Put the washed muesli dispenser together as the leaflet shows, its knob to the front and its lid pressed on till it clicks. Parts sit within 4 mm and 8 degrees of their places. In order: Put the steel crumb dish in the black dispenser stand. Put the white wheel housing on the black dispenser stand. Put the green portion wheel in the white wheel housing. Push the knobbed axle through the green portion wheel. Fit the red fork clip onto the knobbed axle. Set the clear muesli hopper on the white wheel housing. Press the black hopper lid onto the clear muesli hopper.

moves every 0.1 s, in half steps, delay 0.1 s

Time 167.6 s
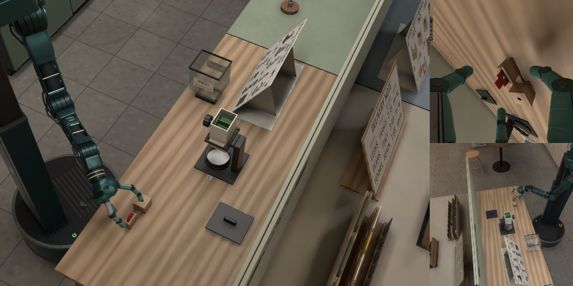C555 R441910467554579472504530595113t500435653i556533652m444533652e376874556

R505516497500504500500
R502508498
R500502500
hold
hold
Rt500525500m520489500
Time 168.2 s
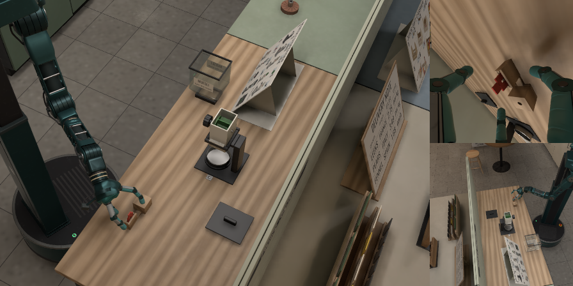C555 R442912467553579471506530595113t500435653i556533652m444533652e377874556

Rt500526502m517490502
Rt500524502m515492503
Rt500520501m512493502
Rt500521499m513492501
Rt500521498m515491500
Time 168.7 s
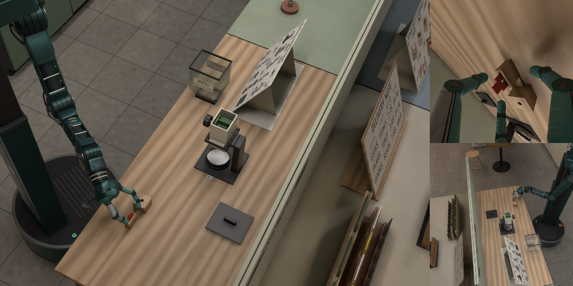C555 R442912467553579471506530595077t500466655i556533652m463521655e377874556

Rm515491499
Rm515491498
Rt500502499m512493497
Rt500502499
Rt500503498m506496498
